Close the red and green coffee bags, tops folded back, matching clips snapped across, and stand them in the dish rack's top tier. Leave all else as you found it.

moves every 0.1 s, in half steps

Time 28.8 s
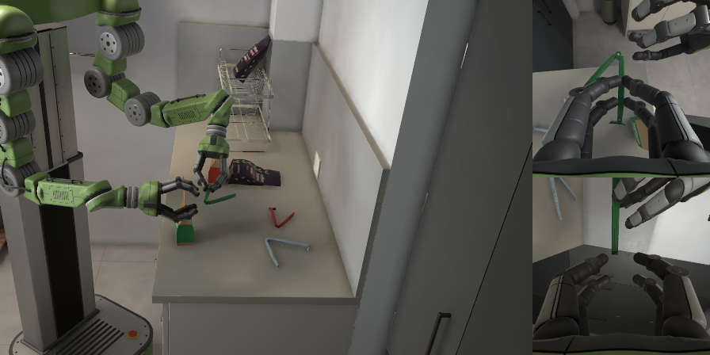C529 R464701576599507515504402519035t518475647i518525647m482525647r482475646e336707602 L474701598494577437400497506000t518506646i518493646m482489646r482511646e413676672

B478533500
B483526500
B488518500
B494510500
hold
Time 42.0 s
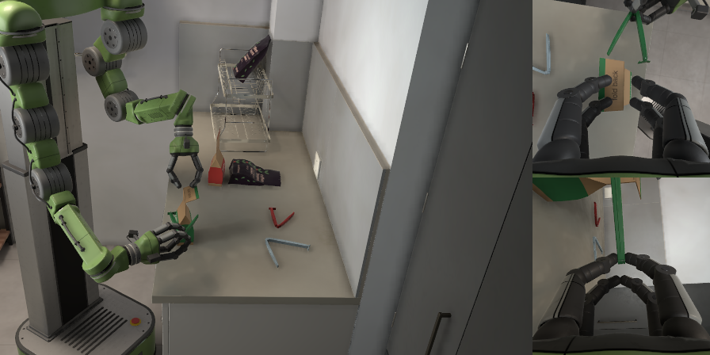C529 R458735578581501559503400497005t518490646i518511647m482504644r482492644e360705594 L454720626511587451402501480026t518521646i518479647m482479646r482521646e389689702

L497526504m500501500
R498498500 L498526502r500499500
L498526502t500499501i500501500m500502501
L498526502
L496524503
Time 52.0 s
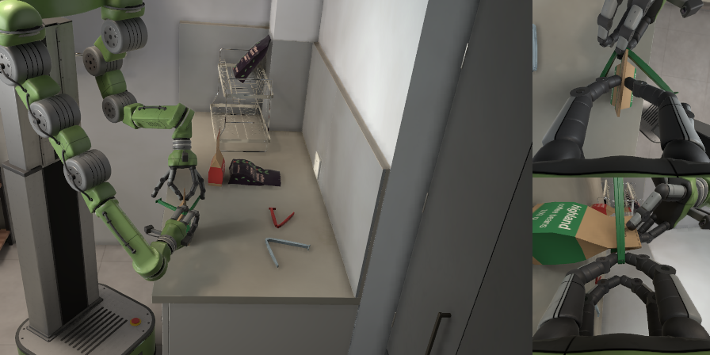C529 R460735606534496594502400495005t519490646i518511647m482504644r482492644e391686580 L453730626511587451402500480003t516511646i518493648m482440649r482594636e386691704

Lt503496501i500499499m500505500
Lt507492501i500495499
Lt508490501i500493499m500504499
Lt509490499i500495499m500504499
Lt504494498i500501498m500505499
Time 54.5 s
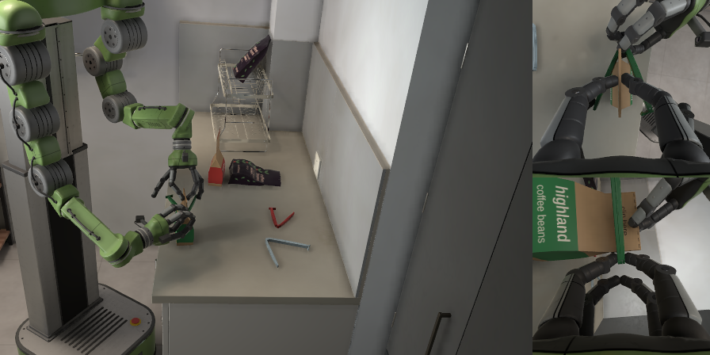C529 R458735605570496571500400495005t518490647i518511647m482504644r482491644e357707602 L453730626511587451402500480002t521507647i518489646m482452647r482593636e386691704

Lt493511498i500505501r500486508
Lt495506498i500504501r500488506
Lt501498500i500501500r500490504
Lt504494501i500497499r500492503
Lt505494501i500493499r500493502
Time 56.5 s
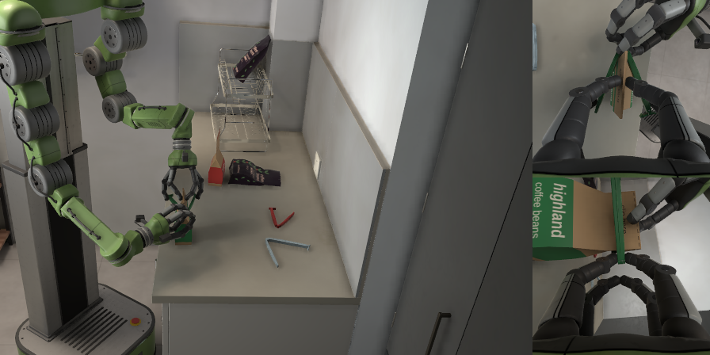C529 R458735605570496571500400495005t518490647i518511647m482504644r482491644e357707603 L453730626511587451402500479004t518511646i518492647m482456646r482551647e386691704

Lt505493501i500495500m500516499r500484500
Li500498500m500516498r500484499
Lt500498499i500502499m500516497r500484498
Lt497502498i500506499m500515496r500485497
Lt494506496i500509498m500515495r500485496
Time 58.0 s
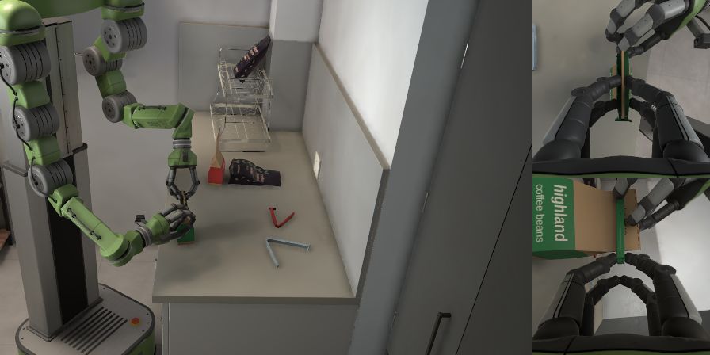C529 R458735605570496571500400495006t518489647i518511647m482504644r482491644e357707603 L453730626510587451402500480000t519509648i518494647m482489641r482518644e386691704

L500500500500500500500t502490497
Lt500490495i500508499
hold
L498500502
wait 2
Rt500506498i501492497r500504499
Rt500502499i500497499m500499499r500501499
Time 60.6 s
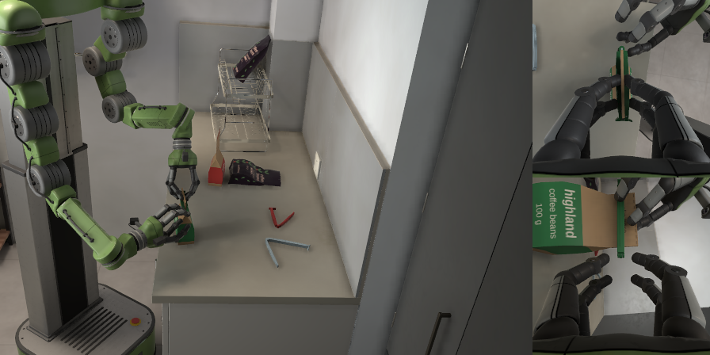C529 R453735601570496571500400495030t518477646i518523647m482522646r482478646e356707602 L453730626510587451402500480000t520508648i518494650m482489641r482518645e386691703

Re500498498 Lt498500499i500498499
R498498500 Lt498500497i500495499e507516495
R494500497 L500488502t497499497i500493500e507512495
R489500489 L500468502t498497497i500496499e509504493
R489498491 L509448509500496500500t500496498i500503498e513494488
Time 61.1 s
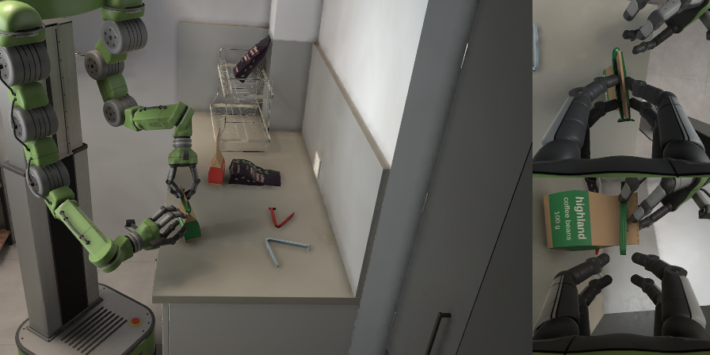C529 R452736599570496571500400495030t518477646i518523647m482522646r482478646e355708602 L453728626510587451402500480005t517509645i518488649m482490640r482519645e388694703

L523434519500492500500t502495499i500506498m500512494
L547430536500486500500
L568430554500480500500
L579430560500476500500t501500501i500505499
L581432562502474500500t501500502i500509499
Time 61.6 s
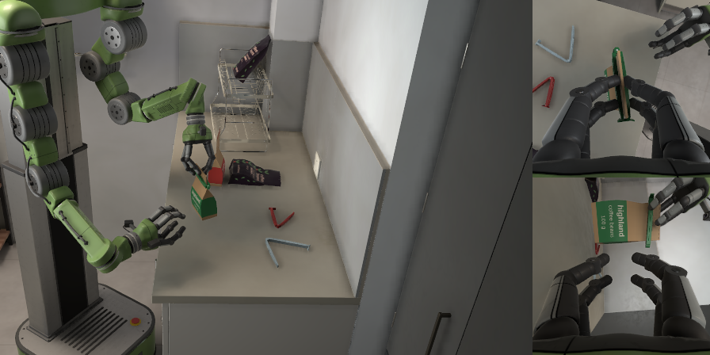C529 R451735598570496571500400495030t518477646i518523647m482522646r482478646e355707602 L467710637517587453406500466001t518509646i518492648m482490640r482519645e394688698

L581432562502474500500i500509498e554478479
L581430562500474500500t500497501i500511497e562478484
Re502496498 L579430564500474498500t500494498i500511495e561468488
L579430564502474498500t500492496i500509495
L575432567502474500500
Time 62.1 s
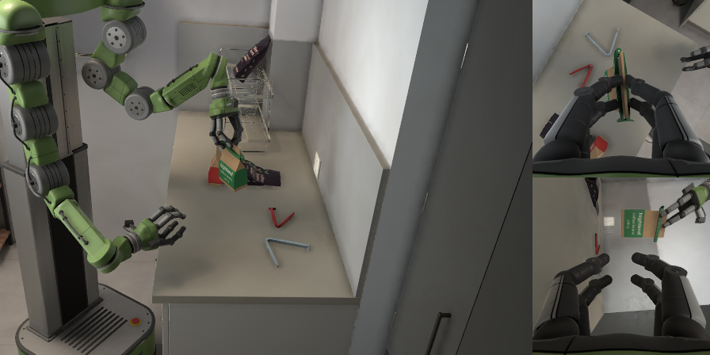C529 R451736598570496571500400495030t518477646i518523647m482522646r482478646e355707602 L489692654527587458417500445000t519510648i518494648m482490640r482519645e409680694

L572432571500472498500e563464502
L569432576500470498500t500498498i500501498
L569434576502468498500t499497497i500502497
L567432576502468498500t499496496i500503497e562458512
L567432578502468498500t499495496i500505497e569462515
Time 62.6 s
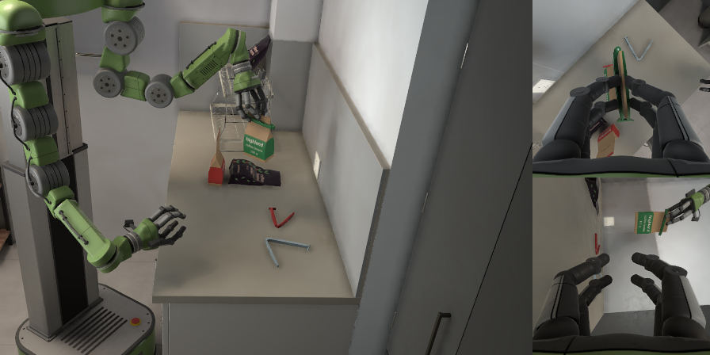C529 R451735598570496571500400495030t518477646i518523647m482522646r482478646e355707602 L508674674537587467434500424000t518509646i518493647m482490640r482519645e425669696

L565434580502466498500t500494497i500507498
L561436583500464498500t501493499i500509499
L554438588500464498500
L549438592502462498500
L545440595502460498500
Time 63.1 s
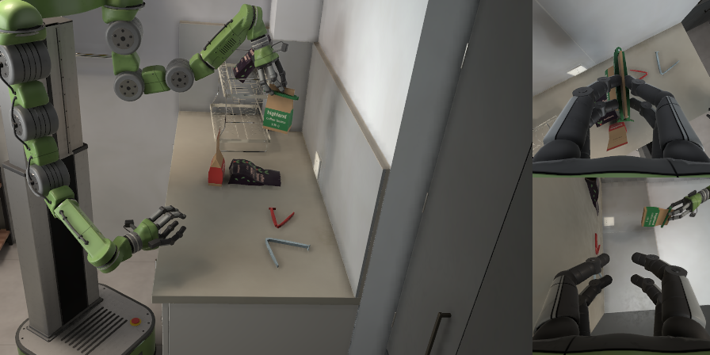C529 R451735598570496571500400495030t518477646i518523647m482522646r482478646e355707602 L525658698545587481462500408000t519509647i518494648m482490640r482519645e439655703

L543442595502460498500t500498499i500502498
L539444598502458498500
L531448601502458498500t499496498i500501498e540462531
L520454602502458498500t499495497i500503497
L510460604502458498500t500494497i500505497
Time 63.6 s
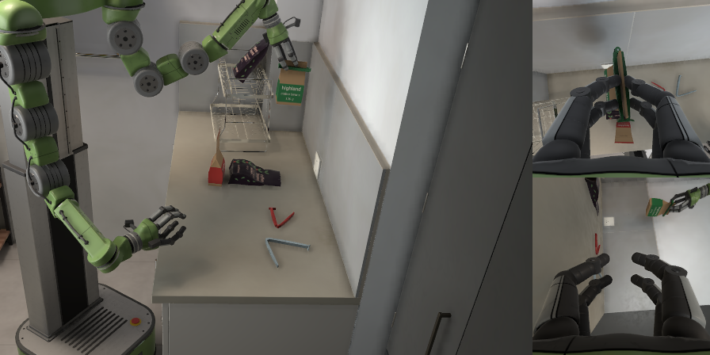C529 R451735598570496571500400495030t518477646i518523647m482522646r482478646e355707602 L534644726549587499499500400000t518509647i518492647m482490640r482519645e449642712

L504464604502456498500t500494497i500508497
L500468605502456498500
L490472604502456498500
L481480601502458500500t501499500i500503500
L471486603502458500500t501499501i500504500
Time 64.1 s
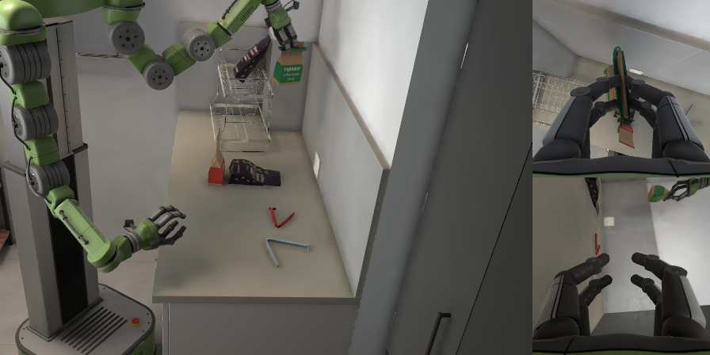C529 R451735599570496571500400495030t518477646i518523647m482522646r482478646e355707602 L533636755545587518537500407000t518509647i518493647m482490640r482519645e452633721

L463490604502458498500t501498501i500506500
L455494605502458498500t501496500i500508499
L451496605502458500500t500494498i500509497
L441504603502458500500t500493495i500509495
L432510598502460500500
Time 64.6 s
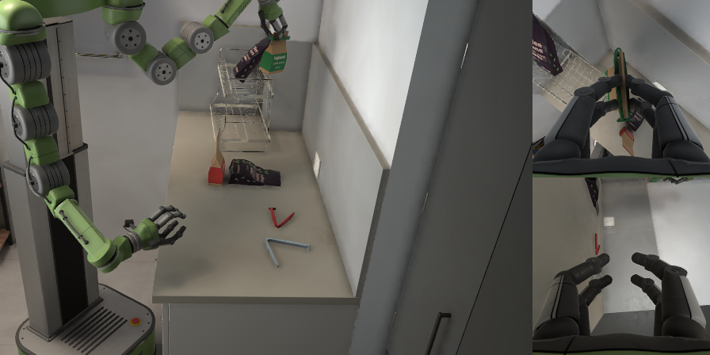C529 R451735599570496571500400495030t518477646i518523647m482522646r482478646e355707602 L521636783535587534570500428000t519510648i518494649m482490640r482519645e449631731

L428514594502462500500
L425516593502462500500
L432514582502466500500e484512530
L442512568500472500500e490508528
L456506550500480500500e493504521
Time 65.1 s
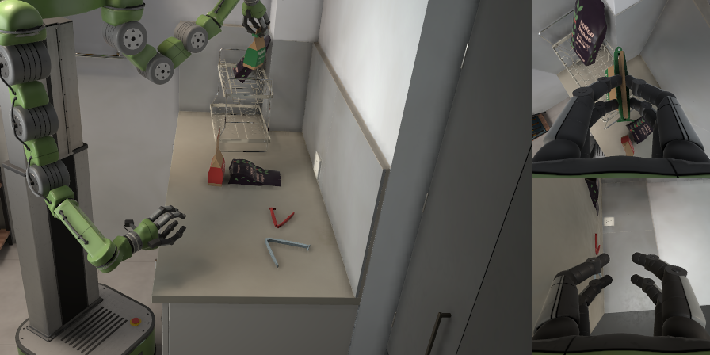C529 R451735599570496571500400495030t518477646i518523647m482522646r482478646e355707602 L503640807523587544589500454000t519510647i518495648m482490640r482519645e443633739

L470504534502486500500
L482500517502492500500
hold
hold
hold
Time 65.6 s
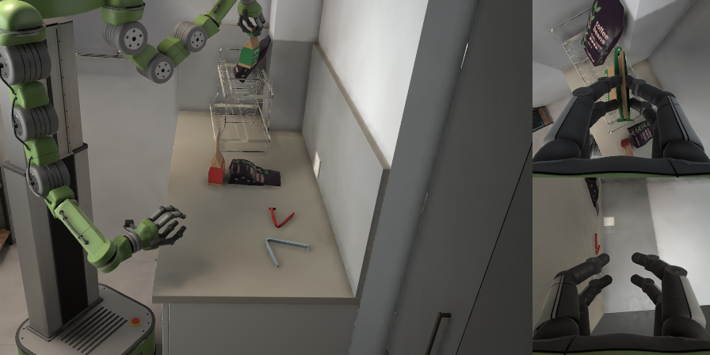C529 R451735598570496571500400495030t518477646i518523647m482522646r482478646e355707602 L500641812520587546592500460000t519510647i518495648m482490640r482519645e442633741

hold
hold
hold
L494498499
hold
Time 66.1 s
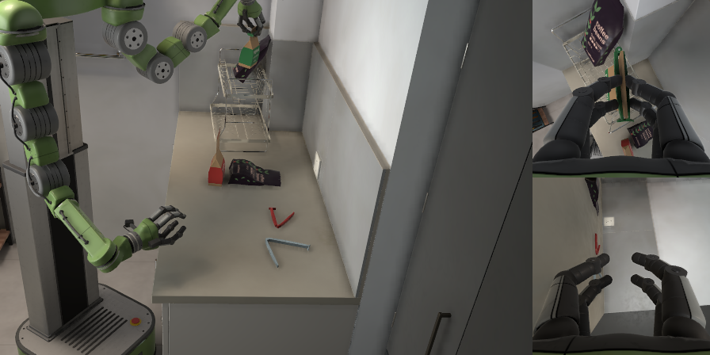C529 R451735599570496571500400495030t518477646i518523647m482522646r482478646e355707602 L499641812520587546592500460000t519510647i518495648m482490640r482519645e442634741

L496496497
hold
hold
L491508509500502498500
L486520520499502496500
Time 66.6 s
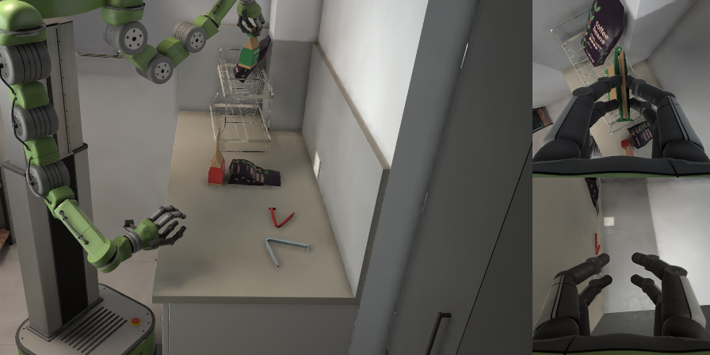C529 R451735598570496571500400495030t518477646i518523647m482522646r482478646e355707602 L499643813521587545591500459000t519510647i518495648m482490640r482519645e441634742

L482532533499504494500
L479538541499506490500
L476544546499506490500
L476544546501506490500
L479546541501506490500
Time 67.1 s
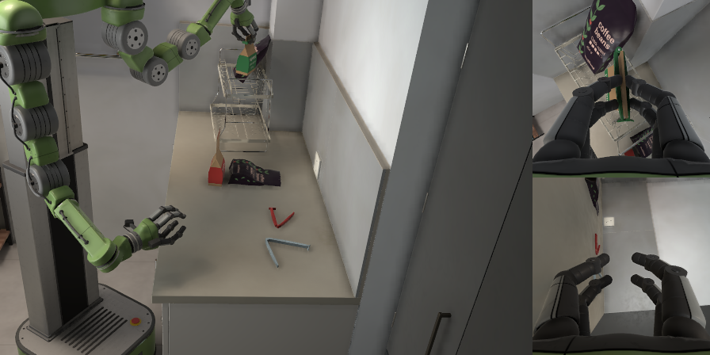C529 R451735599570496571500400495030t518477646i518523647m482522646r482478646e355707602 L494654824530585544589492455000t519510647i518495648m482490640r482519645e436643747

L480548535499504490500
L485552524499504494500
L490554513
L495548505502500498500
L496540499
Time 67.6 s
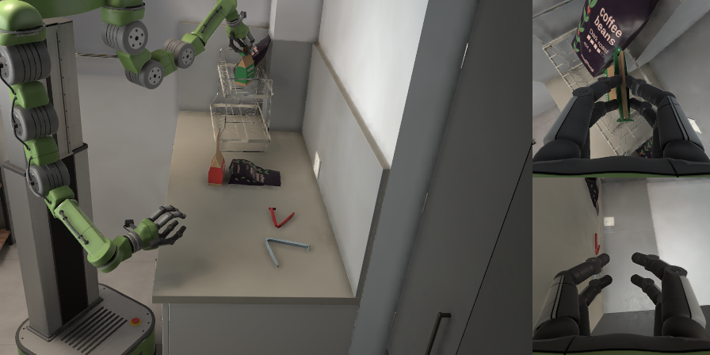C529 R451735599570496571500400495030t518477646i518523647m482522646r482478646e355707602 L493668829534584543588488453000t519510647i518495648m482490640r482519645e431652748

L496532499
Re500498500 L496526499e500522500
L496522499
L496520499
L496512499
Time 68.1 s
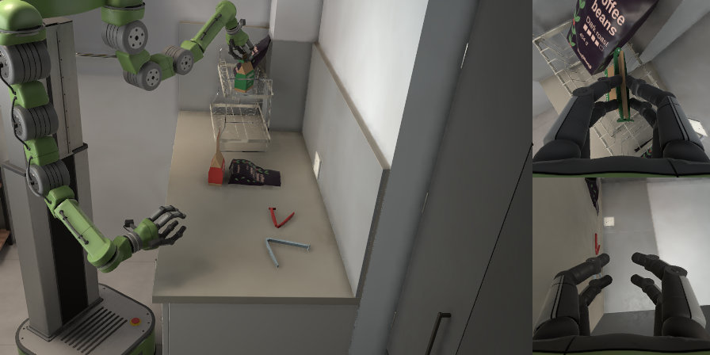C529 R451735599570496571500400495030t518477646i518523647m482522646r482478646e355707602 L492675829534584543588488453000t519510647i518495648m482490640r482519645e430658747

hold
Lt499498500i500500499
Lt499496500
Rt500498500i500503500m500503500r500497500 Li500501499m500509496r500491497
Lt500499500i500502500m500503499r500497499
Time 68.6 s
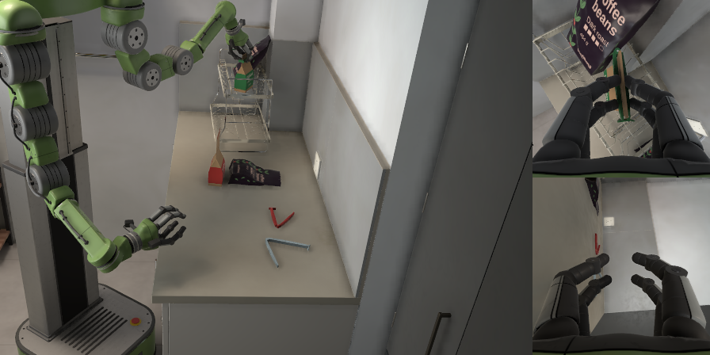C529 R451735599570496571500400495032t518476647i518524647m482523646r482476646e355707602 L492675829534583543588488453000t518509647i518492648m482490640r482519645e430658747

Lt501501499i500501500m500499500r500501500
Lt501502499m500499500r500501500
Lt500503499i500499500m500499500r500501500
Lt500503500i500498500m500498500r500502500
Lt500507500i500493499m500493502r500506500
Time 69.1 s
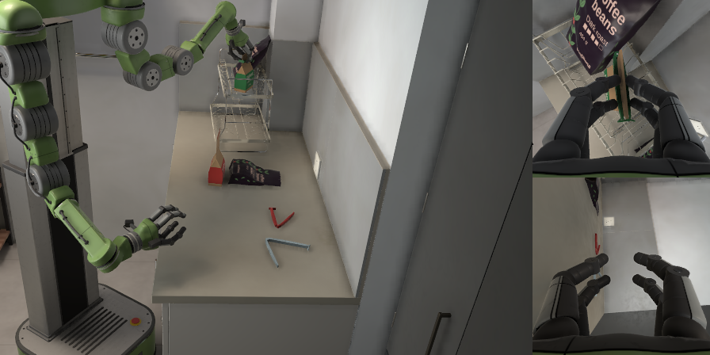C529 R451735599570496571500400495035t518475647i518526647m482525646r482475646e355707602 L492675829534584543588488453006t519513647i518491648m482487640r482522645e430658746

Lt500513500i500483499m500483505r500513501
Li500483499m500482505r500510501
Lt499507500r500505501
Li500495500m500494502r500500501
Lm500499501r500498500
Lm500502501r500496500
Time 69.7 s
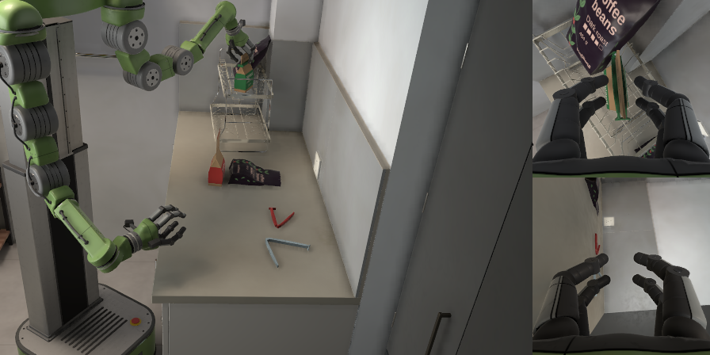C529 R451735599570496571500400495035t518475647i518526647m482525646r482475646e355707602 L492675829534584543588488453036t518525647i518474647m482469646r482531647e430658746

Lm500503500r500496500
Lm500504500r500496500
Lm500504500
L498494498
L496482499
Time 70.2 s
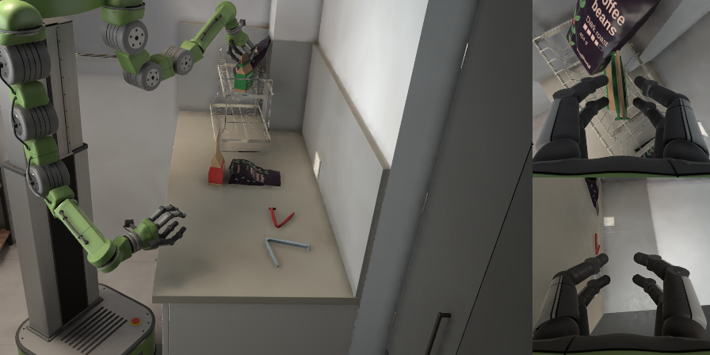C529 R451735599570496571500400495035t518475647i518526647m482525646r482475646e355707602 L492675829534584543588488453036t518525647i518474647m482474647r482527647e430658746

L495464495
L494446487498502500500
L494434473
L498448436498506502500
L501470401498512502500
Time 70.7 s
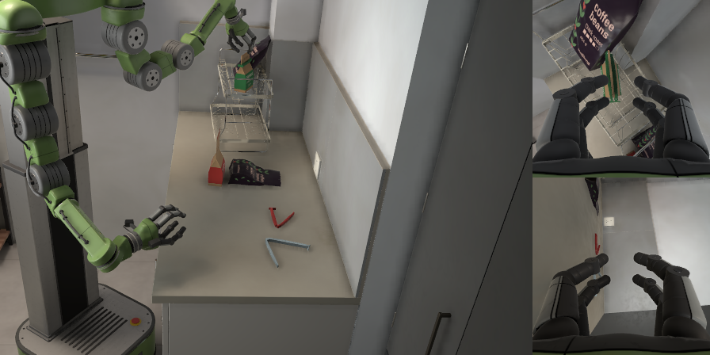C529 R451735599570496571500400495035t518475647i518526647m482525646r482475646e355707602 L492662819535584541586489450036t518525647i518474647m482474647r482526647e431652745

L504484380499514504500
L508488374497516504500
L510498374497522504500e490518439
Re498504502 L510508378499526504500e486526443
L510514380499528504500e484524442
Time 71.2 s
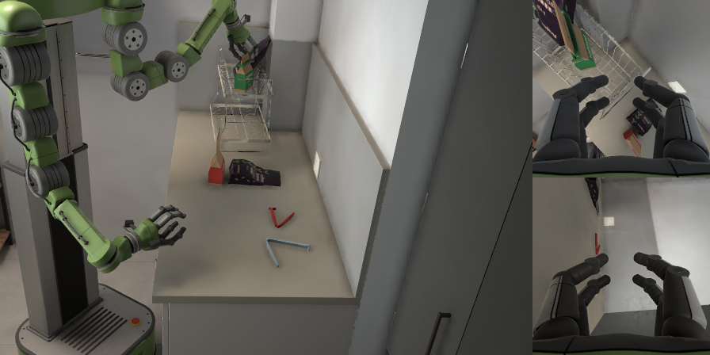C529 R451736598570496571500400495035t518475647i518526647m482525646r482475646e355708602 L495661789539585535577491437036t518525647i518474647m482474647r482526647e428658728

Re500496500 L512518379499530504500e487530447
Re502496500 L512526377499536504500e487538451
L514534379501540504500
L517540383501542504500
L519544385501544504500
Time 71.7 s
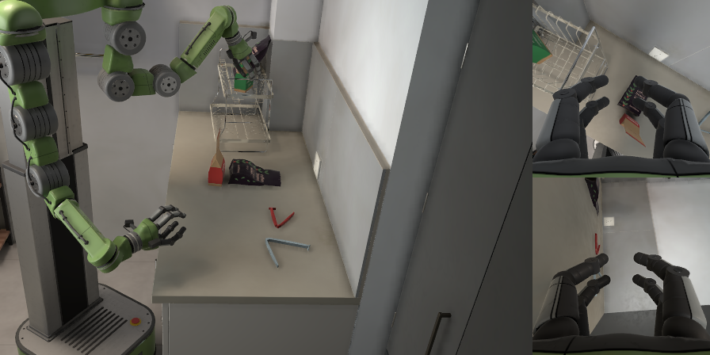C529 R451735598570496571500400495035t518475647i518526647m482525646r482475646e355707602 L501670754546586521550495414036t518525647i518474647m482474647r482526647e423667714

L519550386500546502500
L520556390502548502500
L520560394502550502500
L523564396502554502500
L523568398502554502500
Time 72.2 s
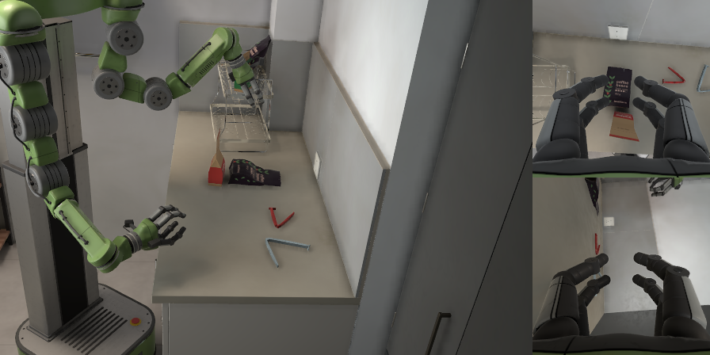C529 R451735598570496571500400495035t518475647i518526647m482525646r482475646e355707602 L507685725550587502507499400036t518526647i518474647m482474647r482526647e418676706

L523570400502554502500
L524574404502556502500
L524578408502558502500
L525580412502560500500
L527582414500560500500
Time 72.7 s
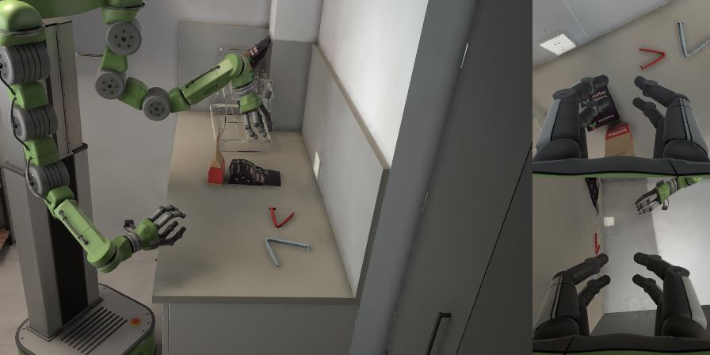C529 R451735598570496571500400495035t518475647i518526647m482525646r482475646e355707602 L515706700543588480456502410036t518526647i518474647m482474647r482526647e419684702

Re502498500 L527584416500560500500e529528492
L527586416500560500500
R498500500 L528588420500560500500
L528590422498560500500
L528590424496560501500
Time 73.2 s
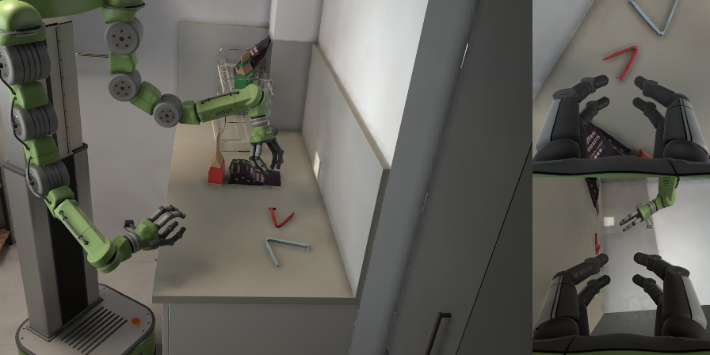C529 R451736598570496571500400495035t518475647i518526647m482525646r482475646e355707602 L522730678525588461415501447036t518526647i518474647m482474647r482526647e429689699

L527586430498560500500
L524576438498552500500
L519562449498542500500
L513544464498530498500
L507526477500520498500
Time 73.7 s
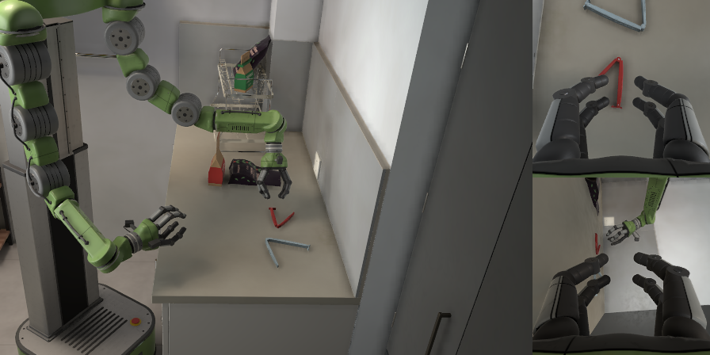C529 R451736598570496571500400495035t518475647i518526647m482525646r482475646e355707602 L528747664507588453401499483036t518525647i518474647m482474647r482526647e445685696

L500512488
hold
hold
hold
hold
hold
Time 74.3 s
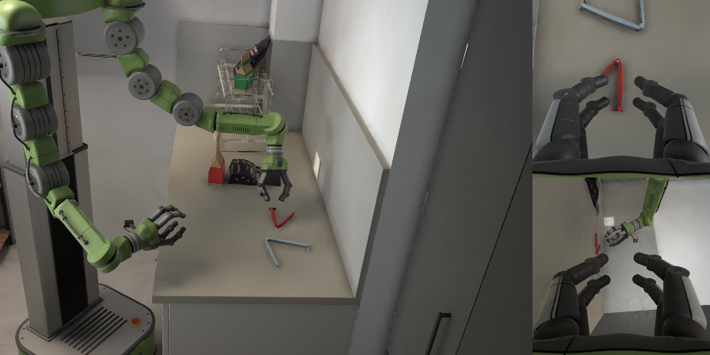C529 R451736598570496571500400495035t518475647i518526647m482525646r482475646e355707602 L528748663507588453401500485036t518526647i518474647m482474647r482526647e447684695

L500498500
L500498502
hold
hold
hold
L498510498t500496500i500505500m500505500r500495500
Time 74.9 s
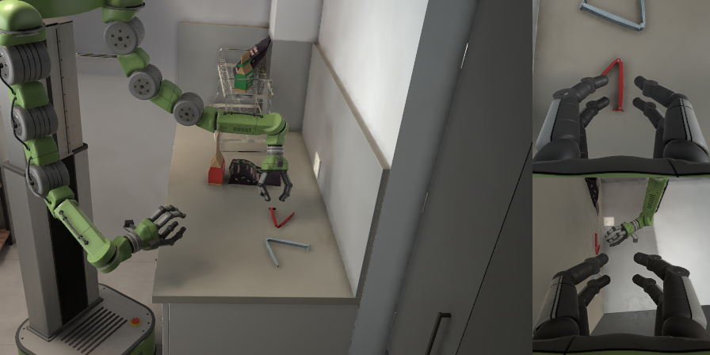C529 R451736598570496571500400495035t518475647i518526647m482525646r482475646e355707602 L529748663507588453401500485036t518525647i518474647m482474647r482526647e447684695

L500526498
L499540496t500497499i500504499m500503499r500496499
L499544496t500491497i500513496m500512496r500488496
L500540498t500499500i500501500m500501500r500499500
L498532498500500498500
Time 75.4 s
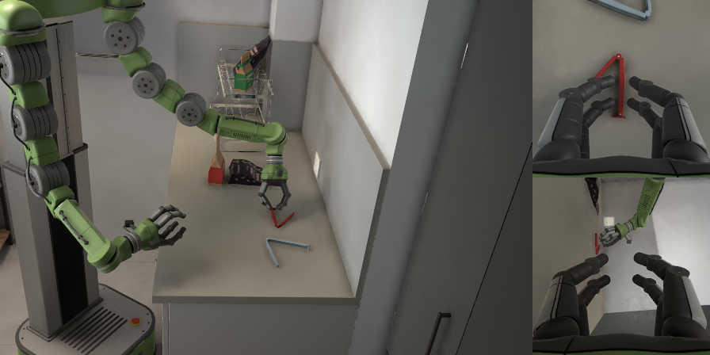C529 R451736598570496571500400495035t518475647i518526647m482525646r482475646e355707602 L529757662506588453401499486018t518518645i518484645m482483645r482517645e450684695

L496526499
L497520496
hold
L498502500
L496502501
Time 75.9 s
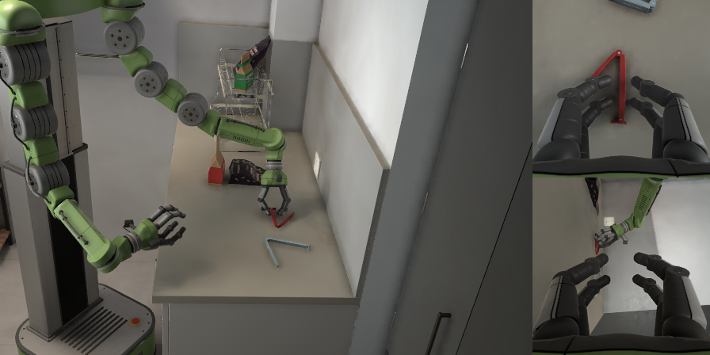C529 R451735598570496571500400495035t518475647i518526647m482525646r482475646e355707602 L529762662507588453401500485025t518521646i518480647m482480646r482521646e451684695

hold
Lt500498500i500503500m500502500r500498500
L496500501t500495500i500505500m500504500r500496500
L496498501
Lt500495500i500505500m500504500r500496500
Lt500496500i500505500m500504500r500496500
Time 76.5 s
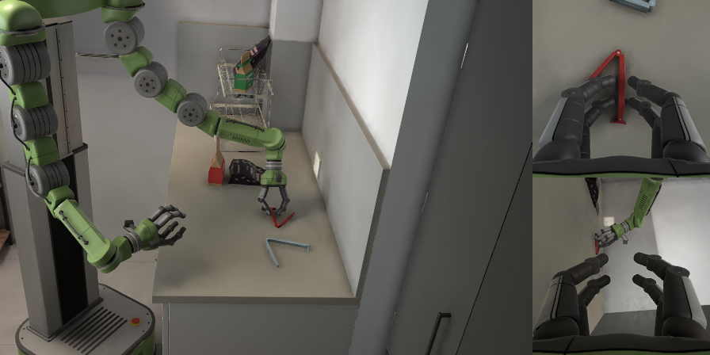C529 R451736598570496571500400495035t518475647i518526647m482525646r482475646e355707602 L529762662507588453401500485015t518515646i518485647m482483646r482518646e451684695

Lt500496500i500505500m500504500r500496500
Lt500496500i500505500m500504500r500496500
Lt500496500i500505500m500504500r500496500
Lt500496500i500505500m500504500r500496500
Lt500496500i500505500m500504500r500496500
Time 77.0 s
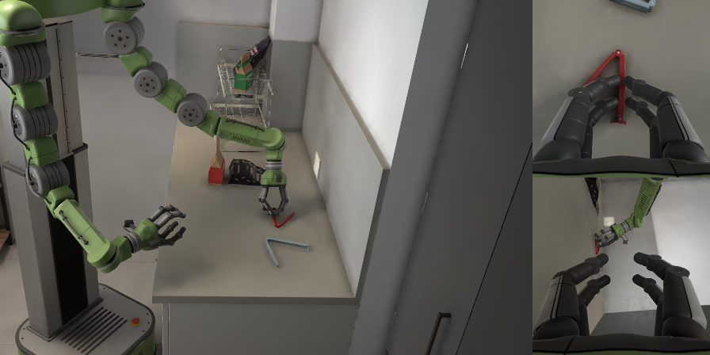C529 R451736598570496571500400495035t518475647i518526647m482525646r482475646e355707602 L529762662507588453401500485001t518509646i518492647m482489646r482513646e450684695

Lt500496500i500504500m500504500r500495500
Lt500499499i500503498m500503499r500497499
Lt500496497i500508495m500508496r500492496
R500498500 L498498498t500498498i500505497m500504497r500495497
R512492498500504500500 L498482500m500504498r500496498
R526486497502508502500 L498464498i500503499
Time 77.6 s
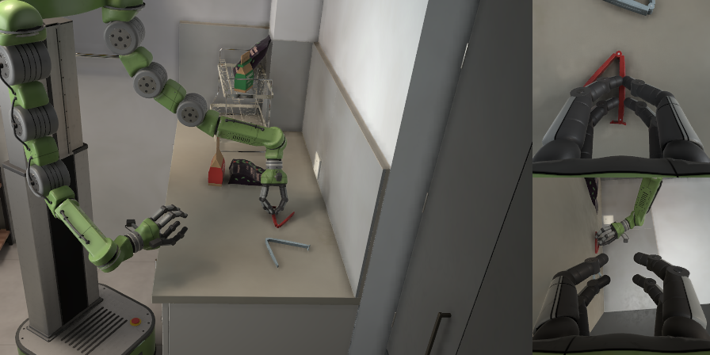C529 R452735598571496570500400495035t518475647i518526647m482525646r482475646e355707602 L529761662507588453401500485000t518507646i518495646m482490646r482512646e450684695

R542478494503512504500 L494444487500502502500
R557472492505514505500 L490428469503504504500
R569468491505518507500 L485416446507508505500
R575464490505520507500 L480412426509512507500
R577462490505520507500 L479410416509514507500e516468455
